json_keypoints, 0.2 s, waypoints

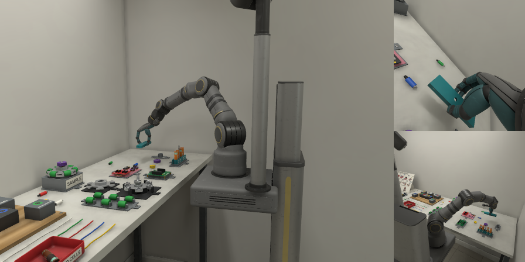R 549 -294 97, 0 0 -100, 100 -3 0, 25, tips 13 19 104, 20 56 105, 6 56 105. Base. Camera -117 1267 436, 24 -96 -16, -97 -24 0
{"arm": {"points": [548.5, -294.2, 216.6, 526.6, -293.0, 96.5, 571.3, -294.2, 96.7], "thumb": [12.7, 18.9, 104.3], "index": [20.1, 56.3, 105.4], "middle": [5.5, 56.3, 105.2]}, "base": [0.0, 0.0, 0.000]}

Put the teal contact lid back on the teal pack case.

{"arm": {"points": [504.2, -294.1, 242.3, 489.5, -292.8, 122.2, 519.3, -293.7, 122.3], "thumb": [13.9, 35.7, 99.8], "index": [19.0, 48.6, 103.4], "middle": [4.6, 48.4, 102.5]}, "base": [0.0, -0.1, 0.000]}
